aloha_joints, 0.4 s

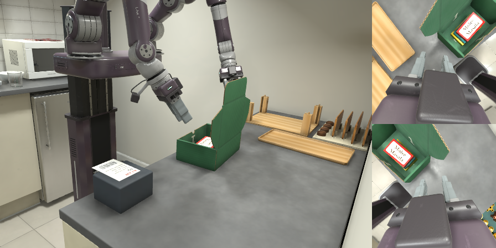R joints 14 38 18 110 -74 -28 7, 498 -195 199, 44 35 -83, 80 -58 18, 40. L joints 18 39 15 110 -82 -28 12, 496 218 200, 43 -35 -83, -80 -58 -16, 42. Torso joints 877. Base. Camera 921 -887 443, -49 82 -31, 85 53 5
[0.307, 0.680, 0.268, 1.917, -1.438, -0.488, 0.213, 0.45, 0.244, 0.658, 0.308, 1.923, -1.295, -0.481, 0.115, 0.43, 0.877, 0.000, 0.000, 0.000]

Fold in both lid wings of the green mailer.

[0.324, 1.028, -0.052, 1.533, -2.294, -0.858, 0.828, 0.48, 0.283, 1.021, -0.055, 1.553, -2.266, -0.827, 0.819, 0.46, 0.877, 0.000, 0.000, 0.000]
